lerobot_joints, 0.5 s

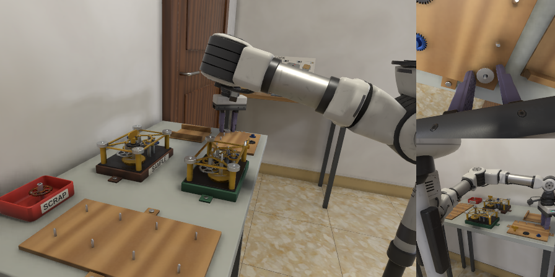R joints -2 105 96 90 76 84 -29, 649 -379 22, 1 0 -100, 84 54 1, 32. Torso joints 525. Base. Camera 470 513 294, 25 -91 -33, -96 -29 6
{"j1.pos": -2.2, "j2.pos": 104.6, "j3.pos": 96.0, "j4.pos": 90.0, "j5.pos": 75.8, "j6.pos": 84.0, "j7.pos": -28.7, "grip.pos": 29, "t1.pos": 525.0, "forward.pos": 0.0, "left.pos": 0.0, "turn_left.pos": 0.0}

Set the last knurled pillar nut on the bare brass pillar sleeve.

{"j1.pos": -2.2, "j2.pos": 104.6, "j3.pos": 96.0, "j4.pos": 90.0, "j5.pos": 75.8, "j6.pos": 84.0, "j7.pos": -28.7, "grip.pos": 17, "t1.pos": 525.0, "forward.pos": -0.1, "left.pos": 0.0, "turn_left.pos": 0.0}
